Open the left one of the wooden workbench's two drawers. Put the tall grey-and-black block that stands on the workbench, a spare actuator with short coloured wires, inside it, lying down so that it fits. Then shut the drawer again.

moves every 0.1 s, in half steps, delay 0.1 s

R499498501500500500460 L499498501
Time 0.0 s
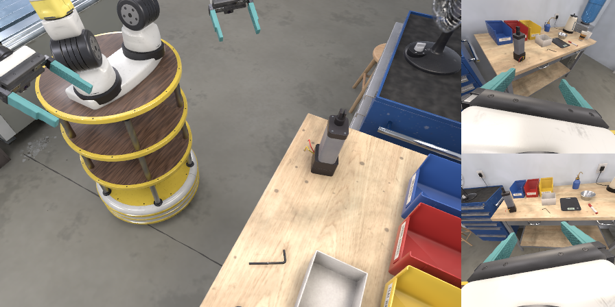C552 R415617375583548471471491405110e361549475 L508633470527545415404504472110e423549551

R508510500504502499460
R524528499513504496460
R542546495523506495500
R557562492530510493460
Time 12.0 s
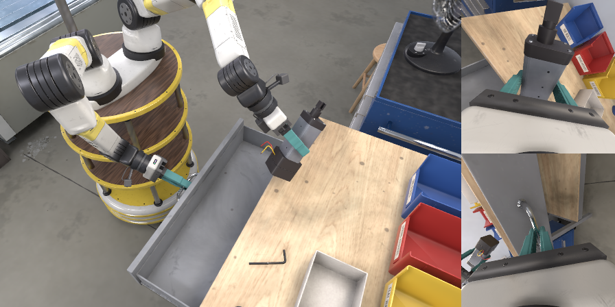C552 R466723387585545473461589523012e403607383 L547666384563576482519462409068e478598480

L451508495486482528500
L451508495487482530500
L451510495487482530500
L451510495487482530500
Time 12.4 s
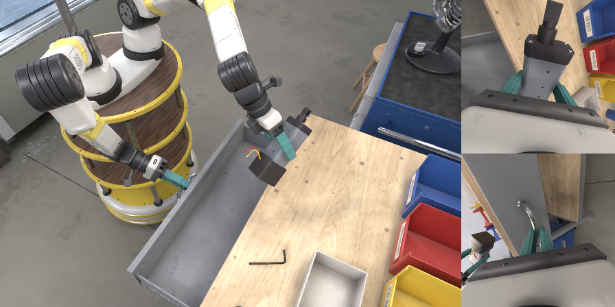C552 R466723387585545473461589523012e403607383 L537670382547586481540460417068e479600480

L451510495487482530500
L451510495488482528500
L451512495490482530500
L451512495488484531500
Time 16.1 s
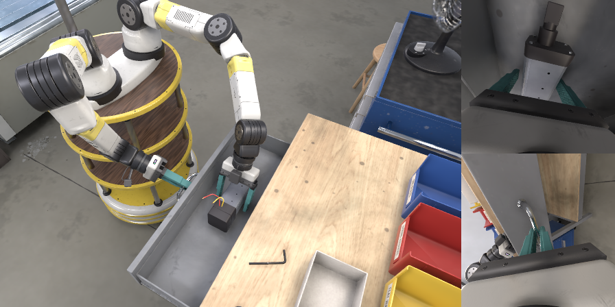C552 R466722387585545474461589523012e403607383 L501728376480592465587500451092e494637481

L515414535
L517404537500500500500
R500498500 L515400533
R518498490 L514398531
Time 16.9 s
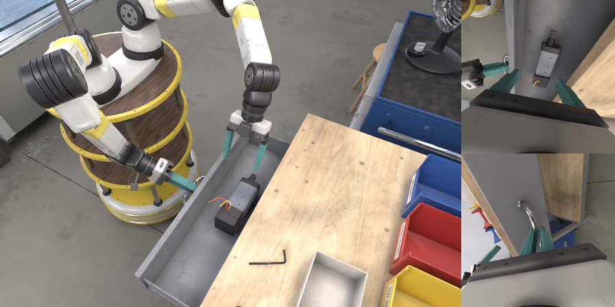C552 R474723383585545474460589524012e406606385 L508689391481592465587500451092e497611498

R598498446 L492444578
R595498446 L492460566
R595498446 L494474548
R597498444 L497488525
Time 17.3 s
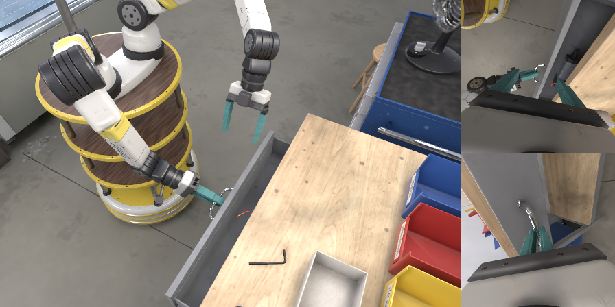C552 R495723370585545474460589524012e414607388 L507676406481592465587499451092e497599514

R595498446
R588498450
R578498454
R561498465
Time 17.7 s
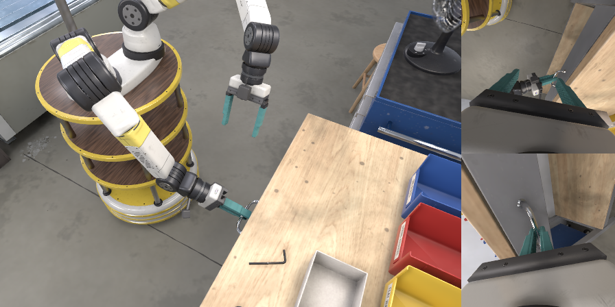C552 R516723359585545474460589524012e421612389 L507675409480592465587500451092e497598517

R541498476
R520498489
hold
hold
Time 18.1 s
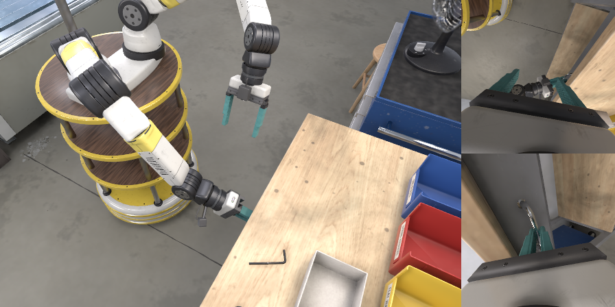C552 R526723353585545474460589523012e425617389 L507675409480592465587500451092e497598517

hold
R500496500499500501524
R494496503
R477486508497500500500
R456476515
R438470522496498493500
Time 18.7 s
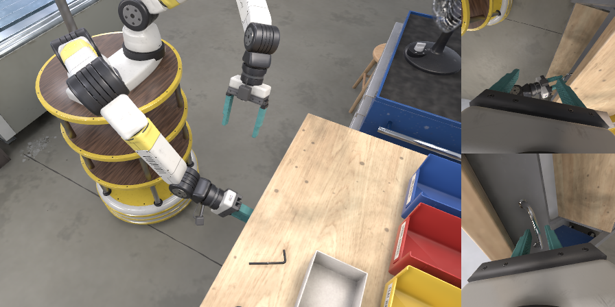C552 R521720354585545473460589523036e422613389 L507675409480592465587500451092e497597517

R429470528493498487500e468476493
R438476525492498486500
R455484519493498487500
R476490510
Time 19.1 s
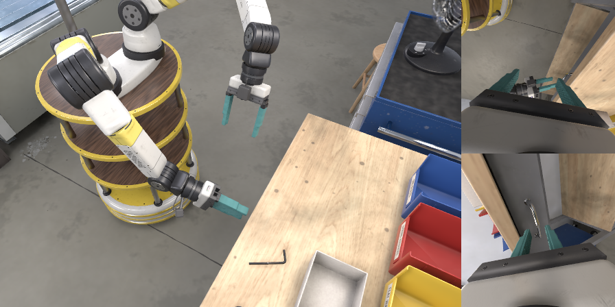C552 R508715359589535472469593518036e416609387 L507675409480592465587500451092e497598517

hold
R500498503
hold
hold
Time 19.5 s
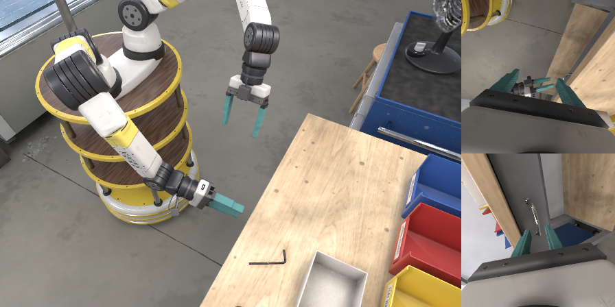C552 R507715359590534472469594517036e415609387 L507675409480592465587500451092e497598517

hold
R500498503
hold
hold
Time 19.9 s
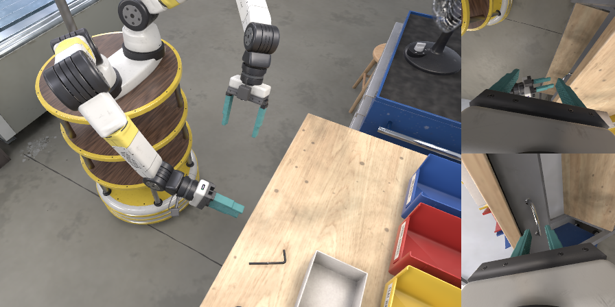C552 R508715359590534472469594517036e415609387 L507675409480592465587500451092e497598517

hold
hold
hold
hold
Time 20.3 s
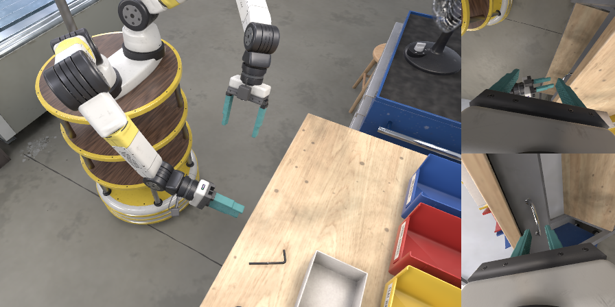C552 R508715359590534472469594517036e415609387 L507675409480592465587500451092e497598517

done
